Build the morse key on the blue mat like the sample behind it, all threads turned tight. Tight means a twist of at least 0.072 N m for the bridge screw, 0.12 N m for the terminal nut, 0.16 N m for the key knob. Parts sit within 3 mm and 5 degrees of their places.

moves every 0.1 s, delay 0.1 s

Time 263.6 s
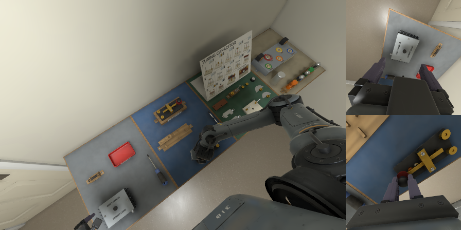C568 R536725276501600500600499503026e600622304 L426686203501599514431490572094e494640147 E464569

R500502499500554501500
R500501500500554501500
R500501500500554500500
R500501500500554500500
R500500500500554500500e508506483
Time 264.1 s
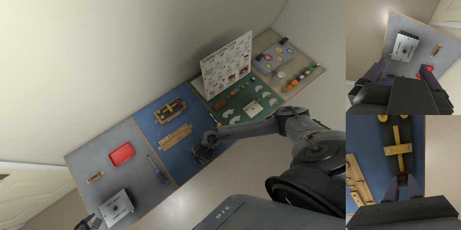C568 R536725276501600500554500416026e606627295 L426686203501599514431490572094e494640147 E464569

R500500500500554501500
R499500500500554500500
R500500500500554500500
R500500500500554500500
R500500500500554500500
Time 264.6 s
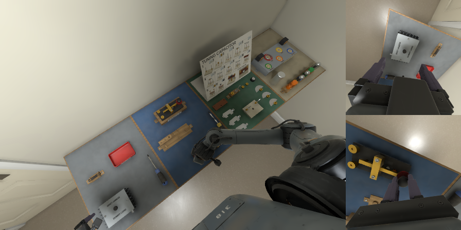C568 R536725276500600500455500411026e610631283 L426686203501599514431490572094e494640147 E464569

R500500500500554500500
R500500500500554500500
R500500499500554500500e502509464
R500500499500554500500
R499500500500554500500
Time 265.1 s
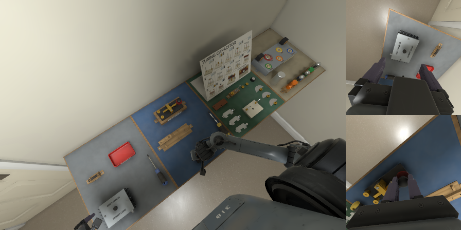C568 R536725276500600500400500494026e613636263 L426686203501599514431490572094e494640147 E464569

R499500500500554500500
R500500500500553500500e495502461
R500500499500553501500
R500501499500542500500
R501501498500520500500
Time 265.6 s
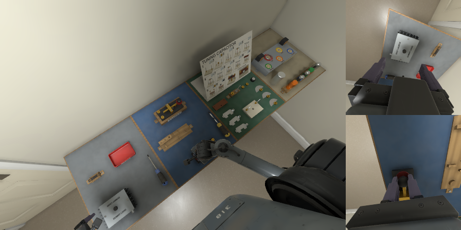C568 R536725276500600500442500581026e610639241 L426686203501599514431490572094e494640147 E464569

hold
hold
hold
R501501499499501499510
hold
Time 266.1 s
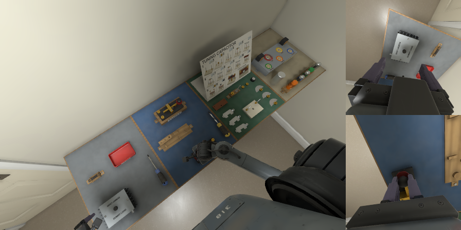C568 R536725276500600500450499586026e609638238 L426686203501599514431490572094e494640147 E464569

hold
hold
hold
hold
hold
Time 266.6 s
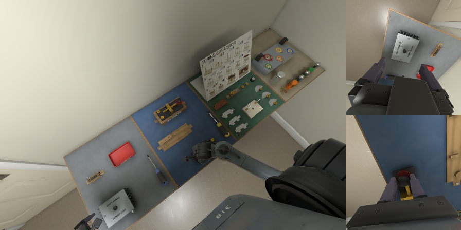C568 R536725276500600500450500587036e609639237 L426686203501599514431490572094e494640147 E464569

hold
hold
R499486500
R499475500
R499482499e495498480
Re498498486
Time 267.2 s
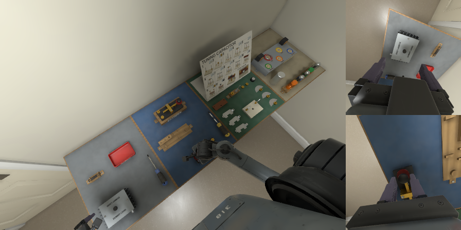C568 R536720276500600500450500587036e607638232 L426686203501599514431490572094e494640147 E464569

Re498498488
Re497498485
Re495497480
Re492497476
R501491501500500500540
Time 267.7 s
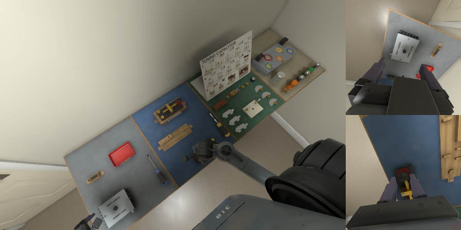C568 R536718276500600500450500587036e606638229 L426686203501599514431490572094e494640147 E464569

R505473500500500500540
R508460507501500500540
R510457510501500500540
R510458509500500500537e484496476
R511460508e482497480
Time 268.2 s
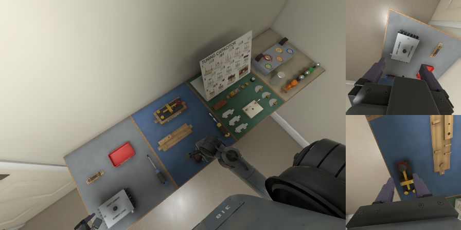C568 R538703279500600500450499587057e600635214 L426686203501599514431490572094e494640147 E464569

R510465508
R507474507
R504484504e498501500
R502493502
hold
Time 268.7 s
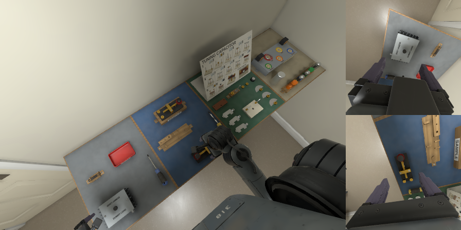C568 R543687282500600500450500587080e593634207 L426686203501599514431490572094e494640147 E464569

hold
hold
hold
hold
hold
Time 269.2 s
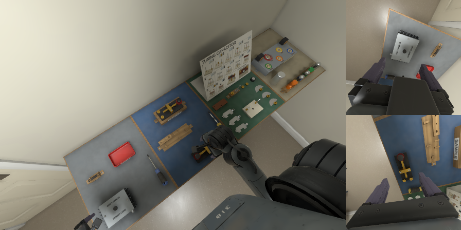C568 R543686282500600500450500587080e594634207 L426686203501599514431490572094e494640147 E464569

hold
hold
hold
hold
hold
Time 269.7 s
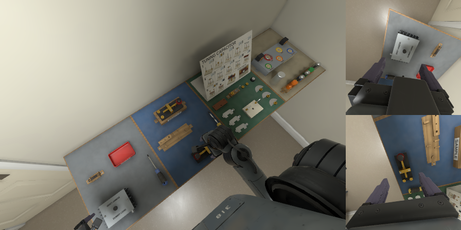C568 R543686282500600500450500587080e594634207 L426686203501599514431490572094e494640147 E464569

done
